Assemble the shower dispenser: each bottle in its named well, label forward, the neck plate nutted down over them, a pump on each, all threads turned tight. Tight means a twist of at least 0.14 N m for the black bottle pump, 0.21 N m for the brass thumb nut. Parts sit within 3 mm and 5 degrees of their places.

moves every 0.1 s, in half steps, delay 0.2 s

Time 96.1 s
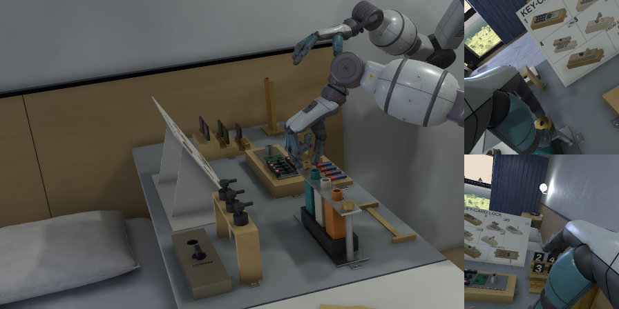C521 R555618739462584462408460504119t521486652i530630654m506630654e681636823 L528645604499600499597501525010t522463653i523421655m509445578e656619563

Lt500501500i500499500
hold
Lt500501500i500499500
Lt500501500i500499500
Lt500505500i499495500m500500501
L500500500500500502500t500509500i499492500m500501507
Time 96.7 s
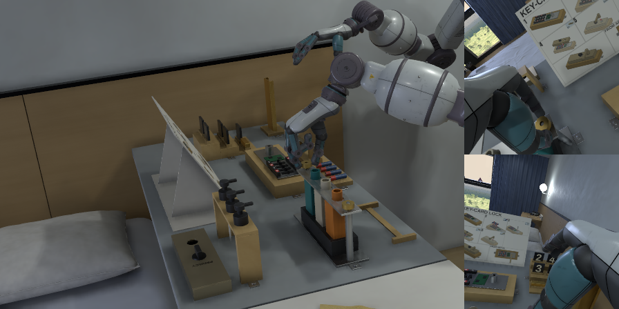C521 R555618739462584462408460504119t521486652i530630654m506630654e681636823 L528645604499600500597501524013t522465653i523419655m509445578e656619563

L504502500497500510500t500511500i499489500m500502509
L510506499494498521500t500510501i499490500m500501509
L518512498491498535500m500500507
L522518500490500543500t500504500m500499505
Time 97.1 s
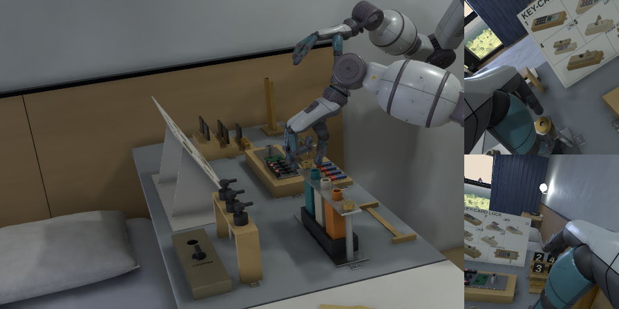C521 R555619739462584462408460504119t521486652i530630654m506630654e681636823 L528646604495600499597505524027t522475653i522409655m509446586e658619563

L520524502490500541500
L514522503493500533500
L506514501496500518500
L502506500
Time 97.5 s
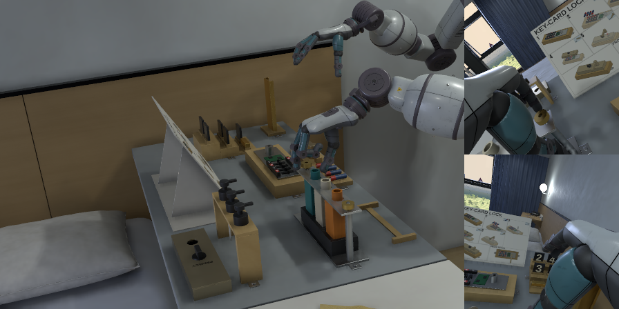C521 R556618739462584462408460504119t521486652i530630654m506630654e681636823 L531649604469595493592532524035t522480653i521405655m509446592e672624561

L500500500500500502500
hold
hold
L507502509
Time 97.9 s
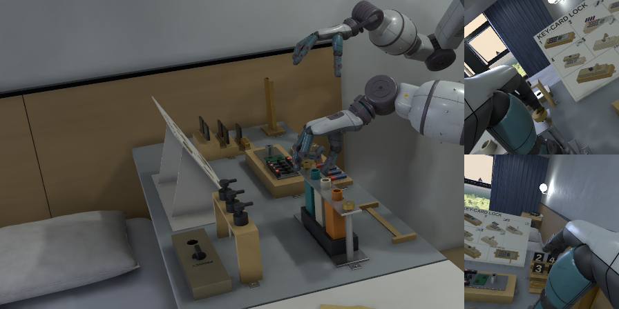C521 R555618739462584462408460504119t521486652i530630654m506630654e681636823 L531650604464593492590537523035t522480653i521405655m509446592e677627562

L519504526498500500500
L528506540
L530502543
L535500531i501509499
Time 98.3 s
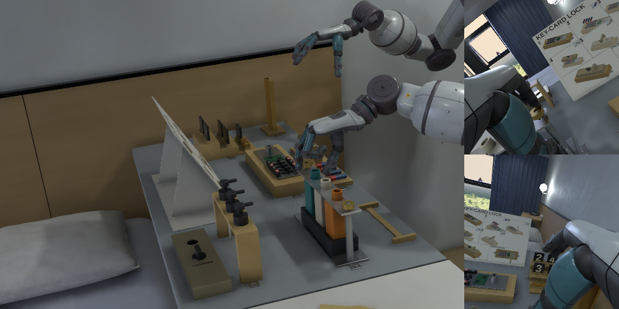C521 R555619739462584462408460504119t521486652i530630654m506630654e681636823 L533650606464593491590538523038t522480653i521399655m509446592e678628563

L543498508i501512499
L536498481i500509499
L518498456
L497502448i499499500
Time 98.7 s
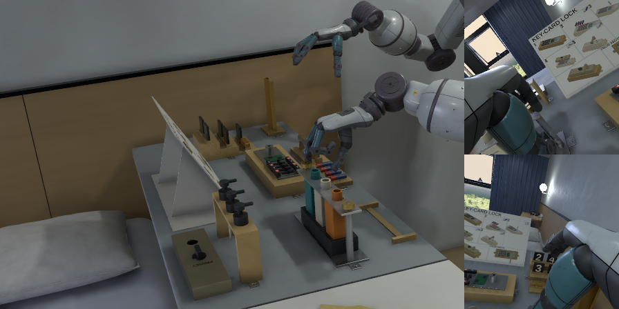C521 R555619739462584462408460504119t521486652i530630654m506630654e681636823 L540651612463593491590538523035t522480653i522405654m509445592e682630565

L480502454i499496501
L469502473i499493501
L459502494i499491501
L464502519500500500500i499492501
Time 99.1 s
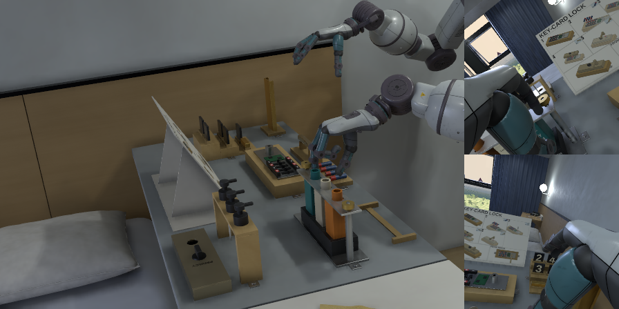C521 R556618739462584462408460504119t521486652i530630654m506630654e681636823 L540650602463593491590538523032t522480653i522411654m509445592e686626560

L478500542i500494500
L499500554i500498500
L517498553i501503500
L533498535i501508500
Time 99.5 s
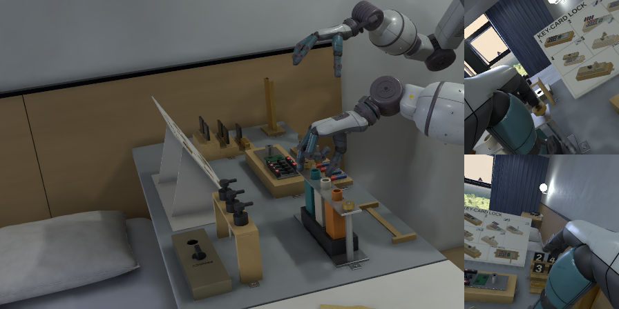C521 R555619738462584462408460504119t521486652i530630654m506630654e681636823 L534651606463593491590538524039t522480653i520396655m509445592e680629563

L543500510i501511500
L536500481i500511500
L518500458i499508499
L497502446
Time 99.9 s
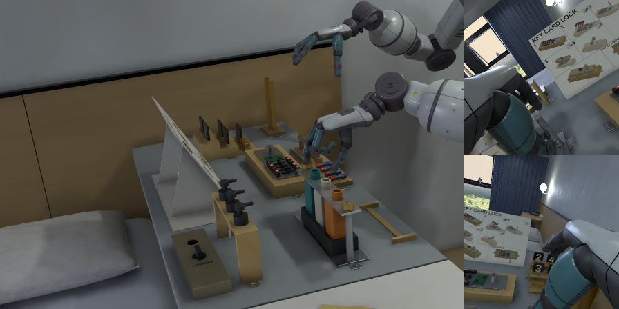C521 R555619739462584462408460504119t521486652i530630654m506630654e681636823 L540650612463592491590538522036t522480653i523402655m509445592e682631566

L479502452
L469502471i499496501
L461502494i499493501
L466502519i499492501
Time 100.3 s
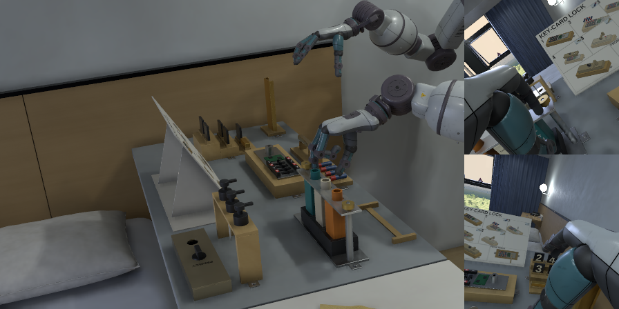C521 R556618738462584462408460504119t521486652i530630654m506630654e681636823 L540650602463592491590538523031t522480653i522412654m509445592e686628561

L478502542i499493500
L497500557
L517498555i500503500
L534496537i501509500
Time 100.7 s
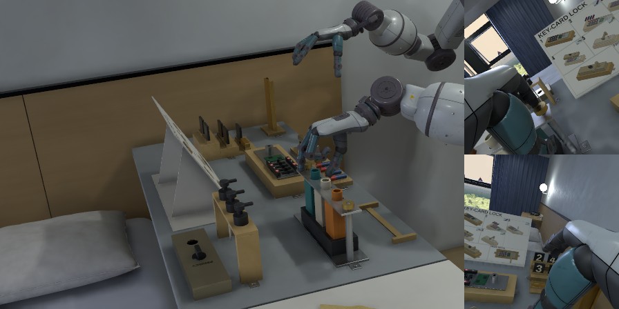C521 R555619738462584462408460504119t521486652i530630654m506630654e680636823 L534651605463593491590538524039t522480653i520397655m509445592e681630564

L543498510i501512500
L536500481i500511500
L518500456i500507500
L497502448i499503500
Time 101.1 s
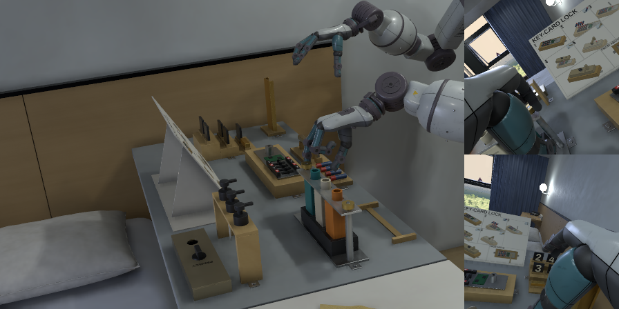C521 R556619739462584462408460504119t521486652i530630654m506630654e681636823 L540650612463592491590538522036t522480653i522404655m509445592e683632567

L482502454i499499500
L469502471i499495500
L461504494i499493500
L466504519i498492500
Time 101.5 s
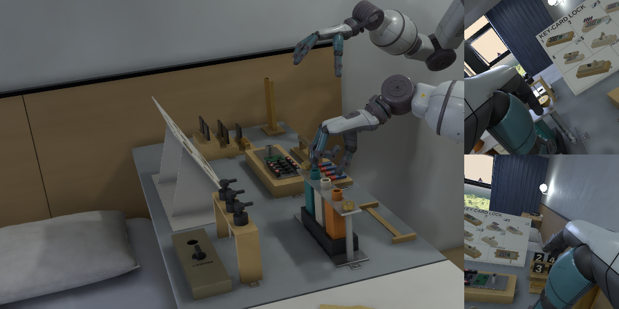C521 R556618739462584462408460504119t521486652i530630654m506630654e681636823 L540650602463592491590538523031t522480653i522412654m509445592e687628562

L478502542i499493500
L497500557i499497500
L515496557i500504500
L534496539i501509500
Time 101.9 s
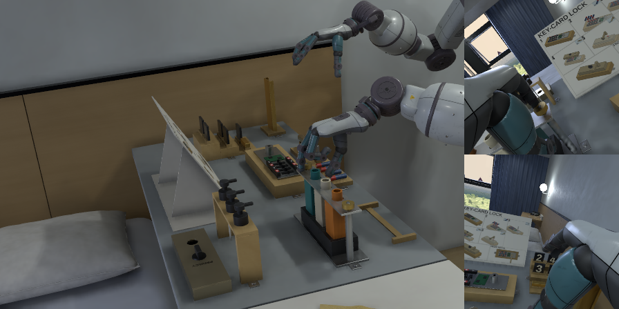C521 R555619738462584462408460504119t521486652i530630654m506630654e680636823 L534651605463593491590538524039t522480653i520397654m509445592e681631565

L545498510i501512500
L538500480i500510500
L518502456i500506500
L495502448
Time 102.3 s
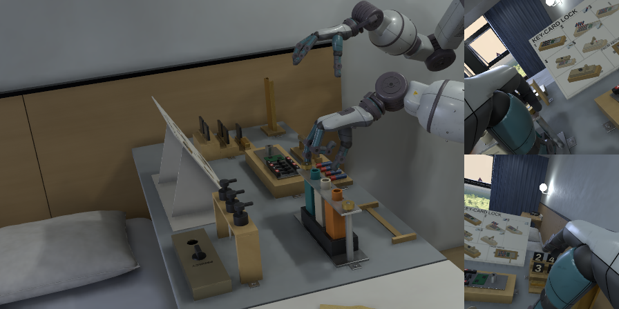C521 R556619739462584462408460504119t521486652i530630654m506630654e681636823 L540650612463592491590538522036t522480653i522404655m509445592e683633567

L480502456i500498500
L469502471i499493500
L461502494i499491501
L464502519i499491501
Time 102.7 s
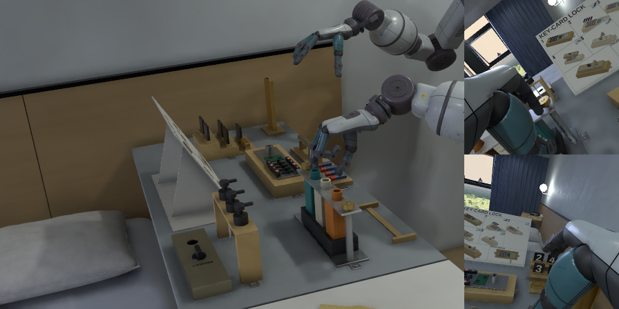C521 R556618739462584462408460504119t521486652i530630654m506630654e681636823 L540650602463592491590538523031t522480653i522412654m509445592e687629563

L478500542i499493500
L499500554
L517498555
L532498537i501508500
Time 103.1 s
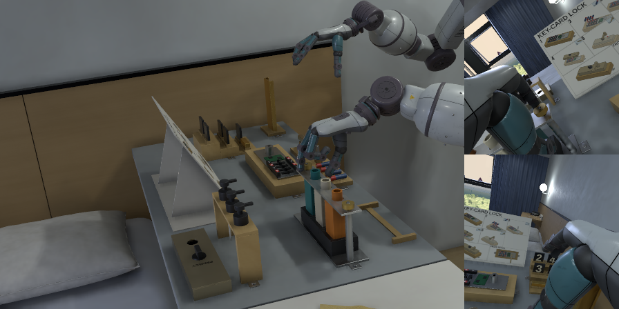C521 R555619738462584462408460504119t521486652i530630654m506630654e680636823 L534651605463593491590538524039t522480653i520397655m509445592e681631566

L543498512i501511500
L539500482i501512500
L520502458i499509500
L497502446
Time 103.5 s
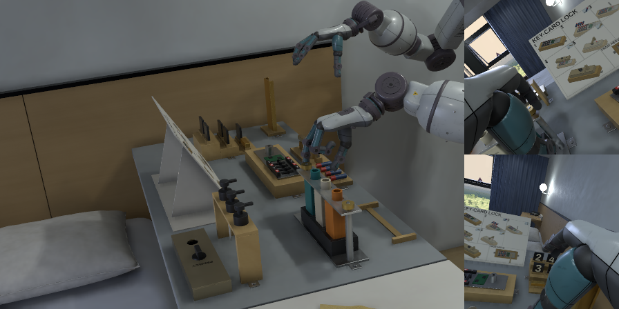C521 R555619739462584462408460504119t521486652i530630654m506630654e681636823 L540650612463593491590538522037t522480653i523402655m509445592e683634568

L479502452
L469502471i499496500
L461502494i499494500
L467502509i498492501
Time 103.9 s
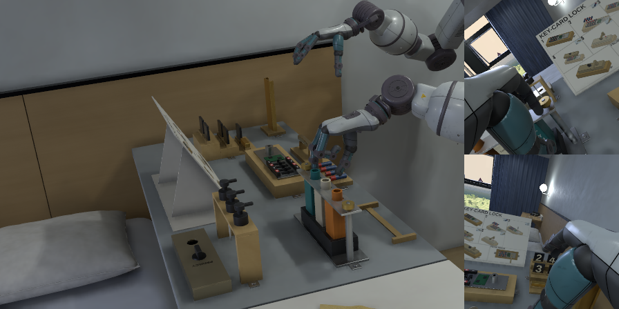C521 R556618739462584462408460504119t521486652i530630654m506630654e681636823 L540650602463592491590538523032t522480653i522412654m509445592e687630564

L477504512i498488501
Li498487501
Li498486501
Li499493500
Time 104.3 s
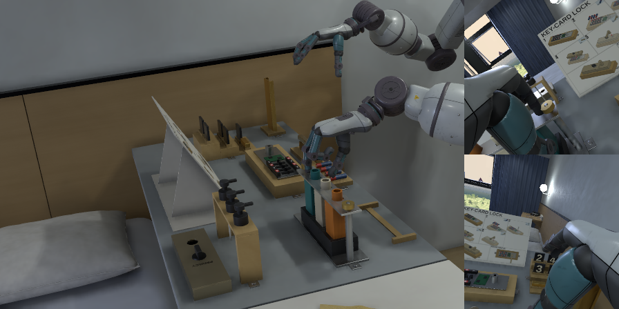C521 R556618738462584462408460504119t521486652i530630654m506630654e680636823 L535650601463592490589538524033t522480653i522409654m509445592e683631565

L500498504500498498500t500497500i500501500
L498494502501490494500i501504500
L490490503505478487500i501505500
L478486504510460477500i501501500
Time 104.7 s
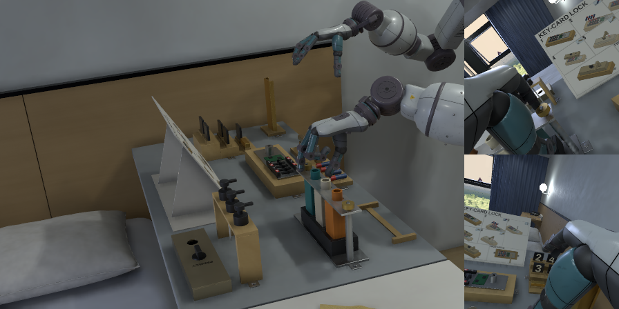C521 R555618739462584462408460504119t521486652i530630654m506630654e681636823 L534650603464593490590537524036t522479653i521400655m509445592e682631566

L472484507513446469500t500494499i501505499m500500498
L471482509517440466500t500490499i501508499m500501496e374518590
L472486507519440468500t500500501i500502500m500500501e379506586
L480490504518452474500t500501501i500502501
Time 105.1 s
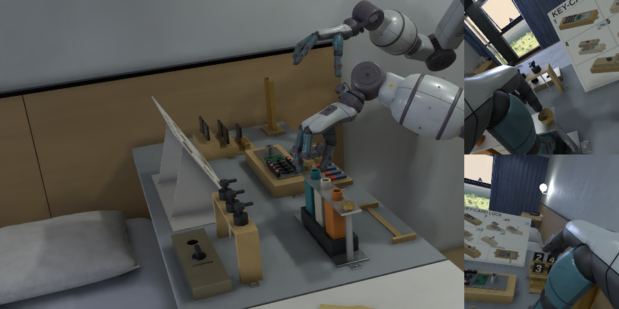C521 R555618739462584462408460504119t521486652i530630654m506630654e681636823 L531648603482598491583520552029t522474653i522405654m509445591e668636577

L486496503514466483500i500499500
L494496501507480491500t500495499i500505499m500500499
L498498500502492496500t500499500i500501500m500500501
L500500500t500499500i500499501m500500501
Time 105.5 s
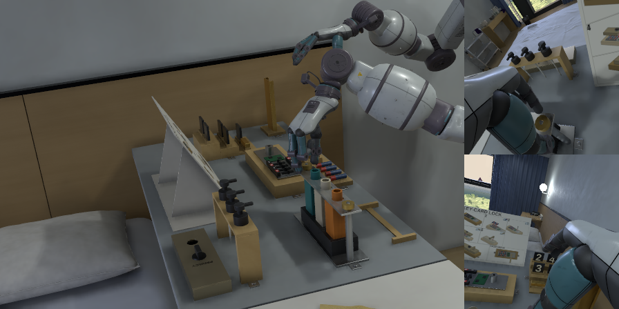C521 R555619739462584462408460504119t521486652i530630654m506630654e681636823 L528647605499600501565500576026t522473653i522408654m509446593e649637591

Lt500497499i500503500m500500499
Lt500501500i500501500m499500500
Li500502500
Lm500500501
L504500496
L503498492t500499500i500501500
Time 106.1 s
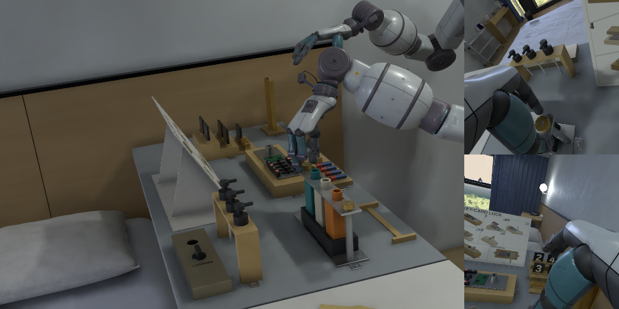C521 R555618739462584462408460504119t521486652i530630654m506630654e681636823 L528646605500600500564500577023t522471653i522411655m508446593e647637592

L503498492t500495500i500505500
Lt500492500i501508500
Lt500490500i501510500
Lt500497500i501504500
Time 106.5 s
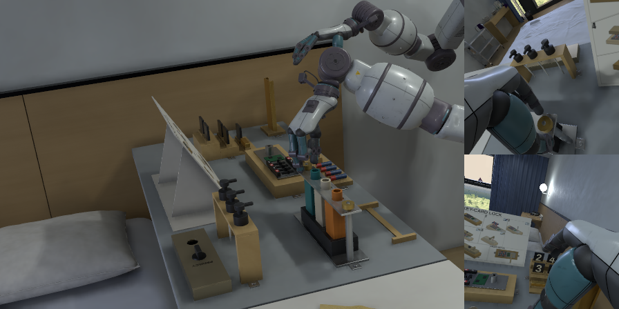C521 R556618739462584462408460504119t521486652i530630654m506630654e681636823 L528646603500600500564500577021t522470653i522412655m509446593e648637591

Lt500495498i500505498m500500499
Lt501486495i502514495m500500496
Lt503476492i504523492
L500500500500506500500m500500496
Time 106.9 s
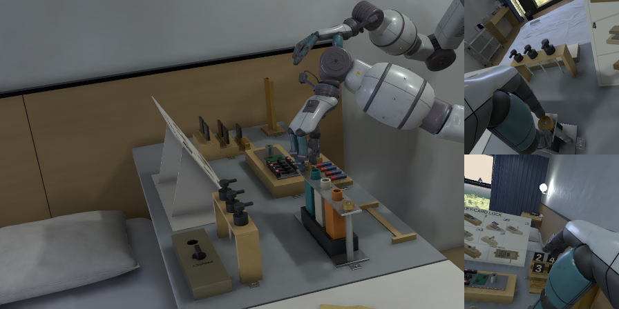C521 R556618739462584462408460504119t521486652i530630654m506630654e681636823 L528646603500600500564500577011t521464653i523420655m509446593e648637591

L498500500500540500500t503476493i504522493m500500496
L496500498500578500500m500500496
L498500498500600500500m500500496
L496502498502602502500i503523492m500500496e544454408
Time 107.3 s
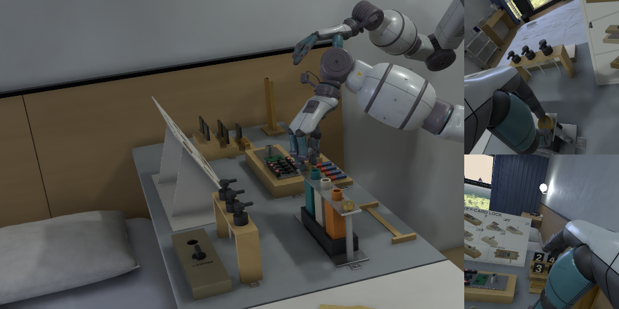C521 R555618739462584462408460504119t521486652i530630654m506630654e681636823 L528646603500600500571500570009t522462652i524422654m509446587e649636589

L494502503504588502500
L496500504504568502500t501480493m500500496
L497500508504556500500
L497502510504552500500
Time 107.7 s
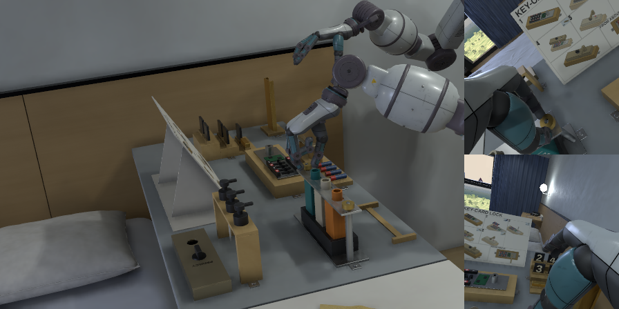C521 R556618738462584462408460504119t521486652i530630654m506630654e681636823 L528646602501600498599500512006t524460652i523422654m509445582e657628572

L500498502500490500500t499480493m500499499
hold
hold
hold
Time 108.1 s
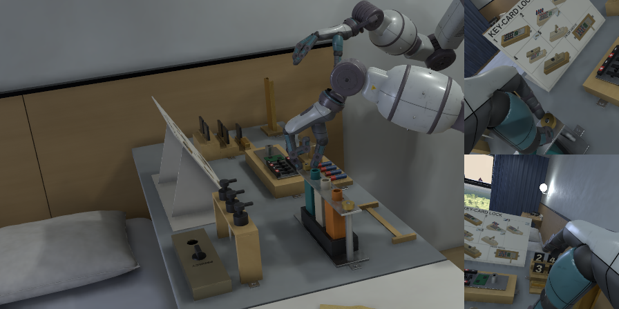C521 R555618738462584462408460504119t521486652i530630654m506630654e681636823 L528646601501600498599499488006t525460652i524423654m509445579e658623567

L500500504
L500500504500502500500
L499500508500512500500
L499500510500522500500
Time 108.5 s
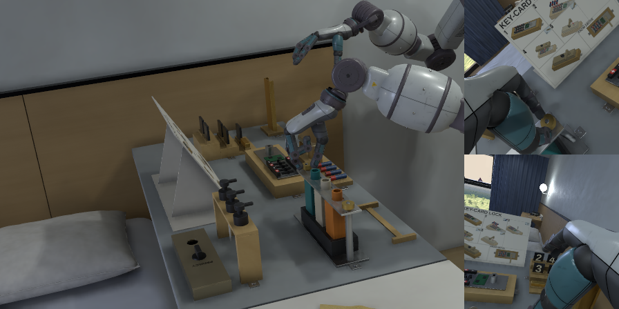C521 R555618739462584462408460504119t521486652i530630654m506630654e681636823 L528646602500600498600499497006t523460652i524423654m509445579e658625568

L499500510500528500500
L499500510500530500500
L499500512502530500500t498480493
L501500512502528500500
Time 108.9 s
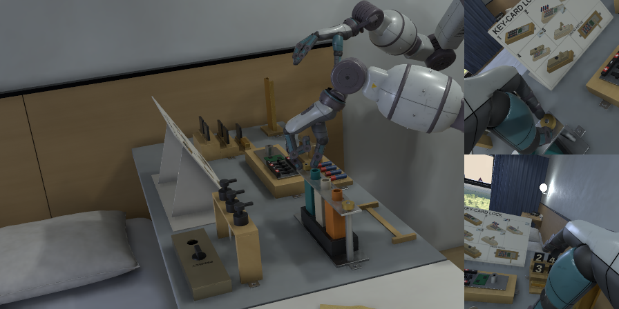C521 R555618738462584462408460504119t521486652i530630654m506630654e680636823 L528646602500600497599499486006t524460652i523422654m509445579e658623566

L501500514502518500500i504523491
Lt505486495i504521492
R502500504 Lt505486495
hold
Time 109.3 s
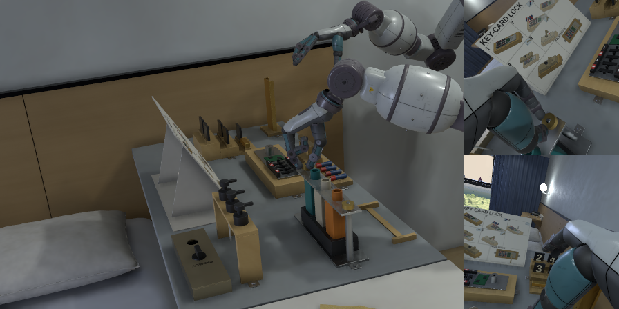C521 R555619738462584462408460504119t521486652i530630654m506630654e680636823 L527646601500600497595499470000t518453650i524424654m509445579e657620564

hold
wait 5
L500498504500500500500
hold
L503498506t505484495i504522492
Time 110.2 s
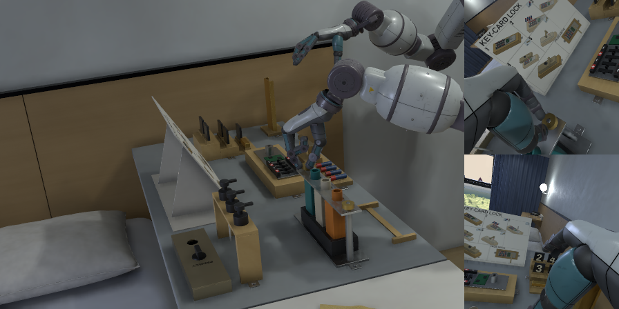C521 R555619738462584462408460504119t521486652i530630654m506630654e681636823 L527646601500600497595499469000t519453650i524424654m509445579e657620564

hold
hold
hold
L500500500500500500500t504489496i503517494
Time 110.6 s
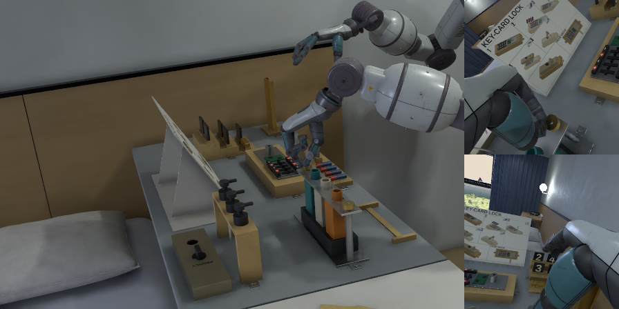C521 R555619739462584462408460504119t521486652i530630654m506630654e681636823 L526645601499600497595500469000t520446648i525432652m509445579e657620564

Lt504490496
hold
Lt503489495i503516493
L500500500500500500500
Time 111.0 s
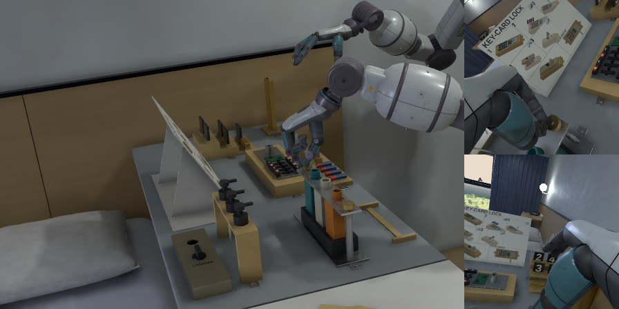C521 R556619739462584462408460504119t521486652i530630654m506630654e681636823 L526644601498600497595501469000t521446649i526433652m509444579e657620564

Lt503490495i503515493
hold
Lt502491495
Li500514494
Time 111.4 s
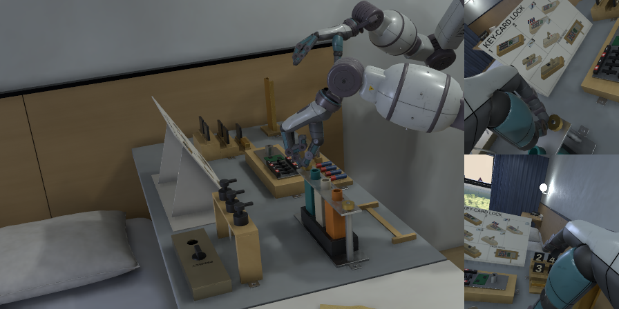C521 R555619738462584462408460504119t521486652i530630654m506630654e681636823 L525644600498600497595501469000t522446648i529433652m509444579e657620563

Lt501492495
Li500513494
L511504515502502498500t500498498i499509496m500500501
L516510525504504496500t499514503i497495501m500501507
L519512526t498527504i493476503m500499509
Lt498530505i494472504m500501511
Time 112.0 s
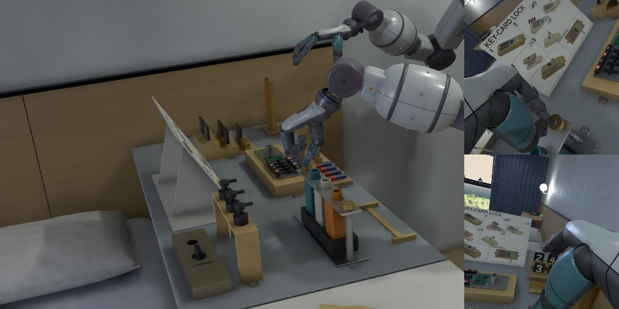C521 R555619738462584462408460504119t521486652i530630654m506630654e681636823 L525644600498600496595501469000t522447647i530433652m509445580e657620563

Lt499519503i495473503m500500507
Lt500507501i497491500m500501504
Lt501500500i499501499
Li500505499
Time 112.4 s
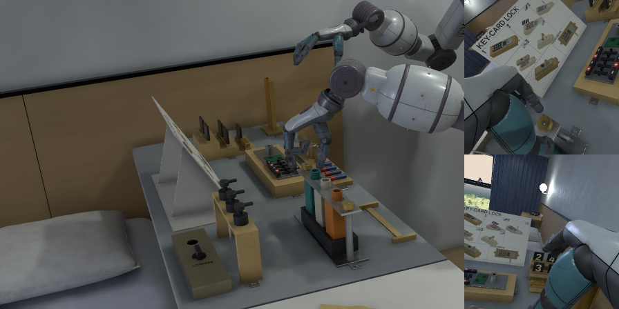C521 R556619739462584462408460504119t521486652i530630654m506630654e681636823 L528646603499600498595500468032t520477652i523404656m509445592e658621564

L500492498500498500500t501498501
L495478494500494500500t501502501i500499500
L484466477500482500500t500501501i499499500
L470462459500468500500
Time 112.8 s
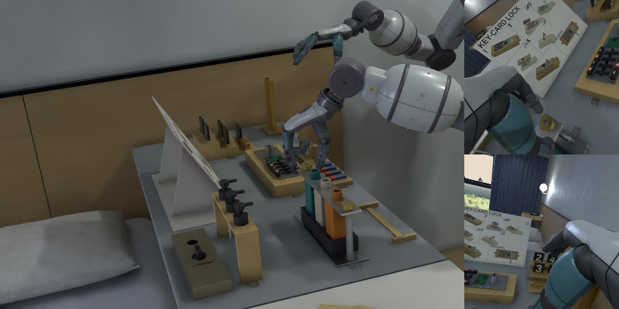C521 R556618739462584462408460504119t521486652i530630654m506630654e681636823 L527645603499600498595500469029t521476653i522408655m509446593e657620564

L452464434500452500500
L438472415502440500500i500501500
L429482404502430500500t500499500
L426488398500426500500
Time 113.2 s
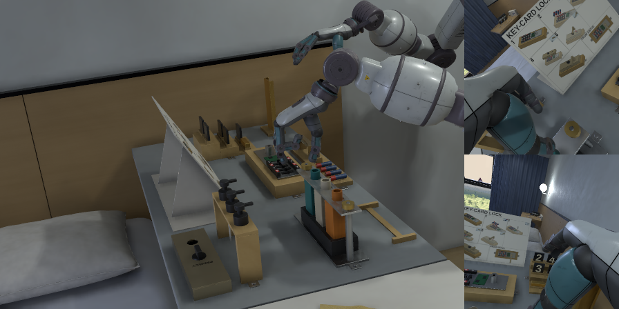C521 R556618739462584462408460504119t521486652i530630654m506630654e681636823 L520637593500600499600500493031t521477653i521407655m509446593e653619565

L424488399498426500500
L424488397498426502500
L424490399498424502500
L426492398496424502500
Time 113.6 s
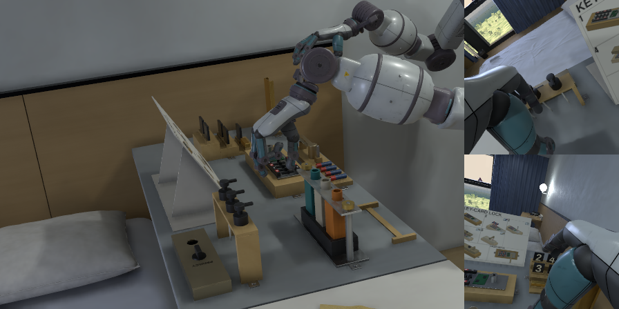C521 R555618739462584462408460504119t521486652i530630654m506630654e681636823 L506635573501600502591498542030t521477653i522407655m509446593e640616571

L429496404496430500500
L436502414496436500500
L449508432494450501500
L466508455494466503500
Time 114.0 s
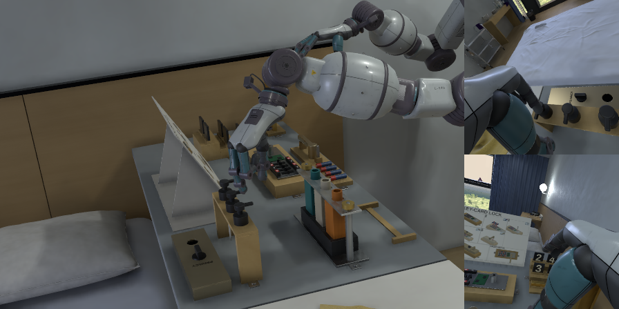C521 R555618739462584462408460504119t521486652i530630654m506630654e680636823 L491633553500600503559497581030t521477653i522407655m509446593e622608581

L484508475494482503500
L495504490496492502500
L500500496
hold
